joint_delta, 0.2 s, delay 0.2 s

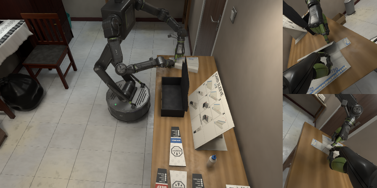R joints 22 33 -32 96 70 -59 -52, 466 -117 825, 17 14 -98, 28 94 18, 0, tips 33 78 94, 29 110 121, 5 40 64, -10 37 59, -22 37 54. L joints 58 25 -73 75 79 -62 -39, 501 68 819, -4 16 -99, -17 97 16, 0, tips 33 -78 95, 29 -110 121, 5 -40 64, -10 -38 59, -22 -38 54. Torso joints 462. Base. Camera 666 -1369 1901, -23 63 -74, 95 31 -3

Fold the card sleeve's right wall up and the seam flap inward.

R469504554487597514408500t500500501i500498501m500500500r500500500l500500500 L502491487489481495514500i496505502m500500500r500500500l500500500 B500500500
